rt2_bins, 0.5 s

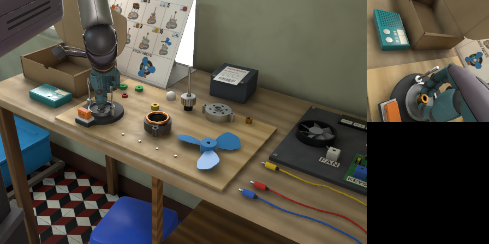R 475 -1 45, -10 -3 -99, 93 34 -11, 17, tips 15 30 124, 24 61 126, 6 64 125, -10 40 66, -21 39 60. Base. Camera -455 -411 583, 84 16 -51, 20 -98 3

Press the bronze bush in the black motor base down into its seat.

0 128 128 128 128 126 128 255 128 135 126 128 126 127 128 124 128 128 128 127 128 128 126 128 128 128
